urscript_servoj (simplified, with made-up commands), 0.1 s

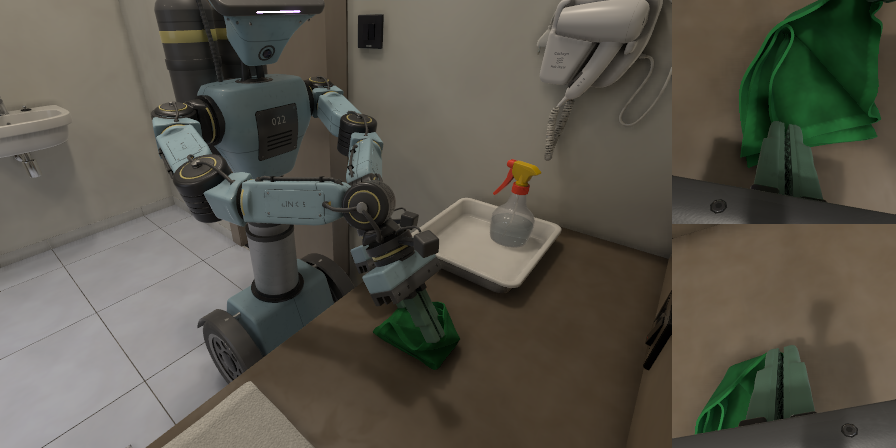R joints 82 23 -73 50 56 -62 -148, 734 -243 835, 62 -4 -79, -4 -100 2, 3. L joints 81 -21 -89 32 53 -55 -133, 634 -163 782, 62 -17 -77, -28 -96 -1, 2. Torso joints 117. Camera 894 -608 1239, -60 63 -50, 73 68 -3
right: servoj([1.4256, 0.3991, -1.2800, 0.8790, 0.9694, -1.0896, -2.5822])
right: rq_move(249)
left: servoj([1.4139, -0.3739, -1.5474, 0.5525, 0.9318, -0.9666, -2.3189])
left: rq_move(249)
set_torso([0.117])

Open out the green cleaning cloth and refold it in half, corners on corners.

right: rq_move(243)
left: servoj([1.4138, -0.3707, -1.5481, 0.5589, 0.9306, -0.9684, -2.3157])
left: rq_move(245)
